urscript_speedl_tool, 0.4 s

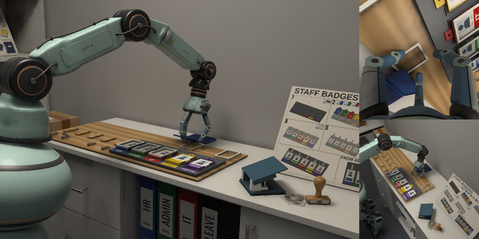R 47 422 1517, -18 95 -24, -98 -15 13, 66, tips 0 -41 147, 35 21 146, -36 21 146. Base. Camera 477, 0 23 97, 100 -2 0

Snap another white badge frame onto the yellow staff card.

speedl(in_tool([-0.005, -0.002, 0.013, 0.00, 0.00, 0.00]), a=5)
rq_move(135)
set_thumb([0.000, 0.000, 0.000])
set_index([0.000, 0.000, 0.000])
set_middle([0.000, 0.000, 0.000])
set_base([0.000, 0.000, 0.000])
